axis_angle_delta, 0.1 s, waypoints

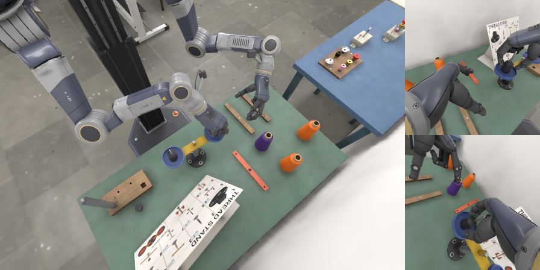R 458 116 212, 0 -1 -100, 88 47 -1, 39, tips 15 20 124, 24 74 126, 6 74 126, -10 40 64, -22 39 58. L 454 274 203, -16 -59 -79, -96 26 0, 96, tips 15 11 124, 24 -103 125, 6 -104 125, -10 -40 66, -22 -39 60. Base. Camera 699 -112 900, -33 23 -92, 61 79 -1

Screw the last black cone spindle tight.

right position: 0.2 0.0 0.0; rotation: 0.01 0.01 1.00 35.3; gripper: 3.8; thumb: 0.0 0.1 0.0; index: 0.0 -0.1 0.0; middle: 0.0 -0.1 0.0; ring: 0.0 0.0 0.1; little: 0.0 0.0 0.1
left position: 0.0 0.0 -0.1; rotation: 0.96 -0.27 0.02 0.2; thumb: 0.0 -0.1 0.0; index: 0.0 -0.2 0.0; middle: 0.0 0.0 0.0; ring: 0.0 0.0 0.0; little: 0.0 0.0 0.0
base: 0.0 0.0 0.0
